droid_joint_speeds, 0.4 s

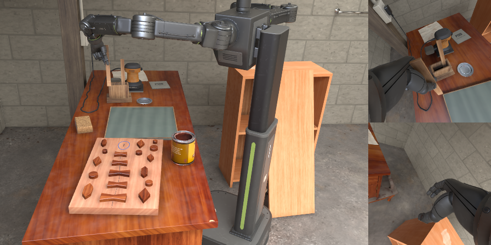R joints 83 117 -82 135 65 -63 51, 344 -470 229, 0 0 -100, 90 -44 0, 50, tips 13 8 105, 20 70 105, 6 71 106, -9 34 55, -18 33 50. L joints 101 45 -112 56 129 -78 -32, 577 313 218, -45 -1 -89, -66 67 33, 0, tips 11 -29 104, 20 -40 105, 5 -44 105, -9 -35 47, -18 -35 43. Torso joints 865. Base. Camera -493 1581 720, 41 -80 -44, -88 -48 4

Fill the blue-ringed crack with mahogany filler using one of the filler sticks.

[0.00, 0.00, -0.01, -0.03, 0.01, 0.02, -0.02, 0.38, 0.000, 0.000, 0.000, 0.000, 0.000, 0.000, 0.000, 0.000, 0.000, 0.000, 0.000, 0.000, 0.000, 0.000, 0.000, 0.00, -0.02, 0.00, 0.00, 0.00, 0.00, 0.02, 1.00, 0.000, 0.000, 0.000, 0.000, 0.000, 0.000, 0.000, 0.000, 0.000, 0.000, 0.000, 0.000, 0.000, 0.000, 0.000, 0.000, -0.185, 0.204, 0.458]
